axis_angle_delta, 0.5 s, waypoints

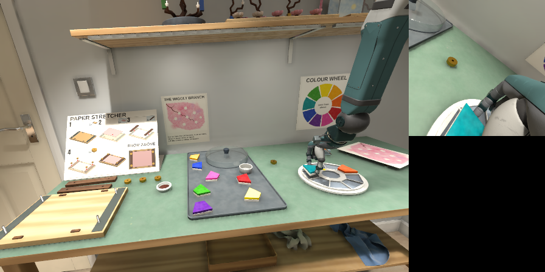R 508 -261 52, 4 6 -100, 79 -61 0, 27, tips 15 17 124, 15 74 125, 6 44 67. Base. Camera 212 423 406, 79 -53 -31, -57 -82 -6

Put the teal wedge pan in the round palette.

position: -0.1 -0.1 -1.9; rotation: 0.02 0.04 -1.00 0.5; gripper: 1.1; thumb: 0.0 0.5 0.0; index: 0.1 -0.5 0.0; middle: 0.0 0.0 0.0
base: 0.0 0.0 0.0
